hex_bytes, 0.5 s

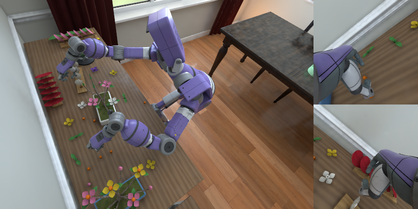R -449 765 660, -4 100 -4, -76 -5 -65, 9, tips 17 30 106, 17 65 108, 6 43 74, -10 40 66. L -208 847 293, 0 100 1, 85 0 53, 26, tips 16 -18 106, 16 -76 107, 7 -43 74, -10 -40 66. Base. Camera 923, 9 83 56, 99 -11 0

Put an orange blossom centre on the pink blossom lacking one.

800800800800800800E798008008008008008008008008008008008004A04039568D17C9521C7B8077C47FF81383D801800800800800800800800800800
